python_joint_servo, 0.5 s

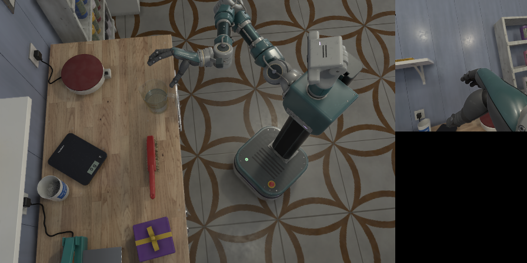R joints 54 103 -20 137 32 -76 119, 449 -396 1354, 92 -9 -37, 17 -78 60, 91, tips 15 -6 125, 21 100 125, 4 102 125, -12 100 122, -28 100 104. Torso joints 695. Camera 760 137 2388, -23 -26 -94, -74 67 -1
arm.servo_j([0.940, 1.793, -0.343, 2.387, 0.559, -1.326, 2.070])
arm.gripper.move(0.091)
arm.move_thumb(0.015, -0.006, 0.125)
arm.move_index(0.021, 0.100, 0.125)
arm.move_middle(0.004, 0.102, 0.125)
arm.move_ring(-0.012, 0.100, 0.122)
arm.move_little(-0.028, 0.100, 0.104)
torso.move(0.695)

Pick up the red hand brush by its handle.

arm.servo_j([0.754, 1.486, -0.481, 2.354, 0.085, -1.296, 1.868])
arm.gripper.move(0.080)
arm.move_thumb(0.015, -0.001, 0.124)
arm.move_index(0.021, 0.093, 0.126)
arm.move_middle(0.004, 0.095, 0.125)
arm.move_ring(-0.012, 0.095, 0.122)
arm.move_little(-0.028, 0.095, 0.107)
